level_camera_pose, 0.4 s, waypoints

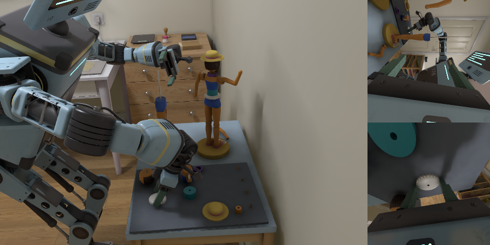R -119 716 803, -43 90 -1, 3 0 -100, 55. L -100 498 1342, -15 6 -99, -22 -97 -3, 110. Base. Camera 741, -2 49 87, 100 5 0
R470679451457590499503500400055 L475625585485506401478403497110 B500500500

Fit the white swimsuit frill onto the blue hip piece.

R470669451457590499503500400053 L475625585484508402477403496110
